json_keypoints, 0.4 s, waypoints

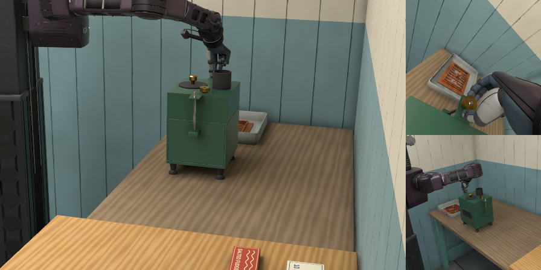R 527 0 269, 0 0 -100, 37 93 0, 22, tips 13 21 104, 20 57 105, 5 56 105, -8 34 49, -18 33 44. Base. Camera 512 -1968 683, -1 95 -30, 100 2 3
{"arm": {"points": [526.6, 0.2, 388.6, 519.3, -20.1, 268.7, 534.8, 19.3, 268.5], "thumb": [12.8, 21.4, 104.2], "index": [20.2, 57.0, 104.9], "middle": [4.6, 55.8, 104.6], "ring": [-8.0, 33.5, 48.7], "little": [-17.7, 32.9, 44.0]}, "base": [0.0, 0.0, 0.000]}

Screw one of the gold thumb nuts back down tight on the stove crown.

{"arm": {"points": [526.5, -0.2, 388.0, 515.1, -7.2, 268.0, 537.7, 7.0, 268.0], "thumb": [16.8, 49.4, 93.2], "index": [18.2, 43.0, 101.0], "middle": [4.6, 42.8, 99.6], "ring": [-8.1, 34.3, 48.0], "little": [-17.9, 34.6, 42.6]}, "base": [0.0, -0.1, 0.000]}
